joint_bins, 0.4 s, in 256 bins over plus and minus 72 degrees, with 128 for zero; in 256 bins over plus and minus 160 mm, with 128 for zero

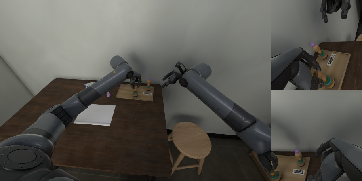R joints 59 31 -49 84 55 -54 69, 698 52 143, -9 62 -78, 100 3 -8, 31, tips 17 13 124, 26 79 125, 6 44 75, -13 40 67. L joints 35 46 -25 98 50 -72 13, 661 233 91, 0 0 -100, -93 37 0, 9, tips 16 -28 123, 25 -63 125, 6 -45 63, -14 -43 56. Torso joints 541. Base. Head 21 41. Camera 127 29 553, 70 26 -66, 35 -94 0

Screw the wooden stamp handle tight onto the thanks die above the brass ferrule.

128 128 128 128 128 128 128 85 128 128 128 128 128 128 128 128 128 128 128 128 153 123 127 85 184 105 24 0 128 128 128 128 128 128 128 128 128 128 128 128 128 128 128 128 128 128
